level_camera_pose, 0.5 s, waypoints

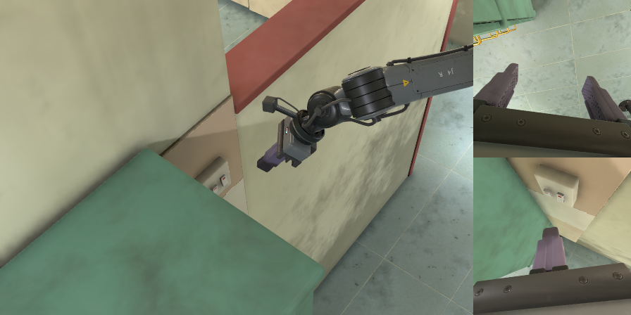R -18 869 700, -62 78 2, 9 5 99, 0. L 188 1355 405, 0 100 0, 90 0 44, 94. Camera 2337, -7 77 64, 100 9 0
R495717425438578502509505599000 L547839351500600500590500544094

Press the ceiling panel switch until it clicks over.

R490722426432571520528500596000
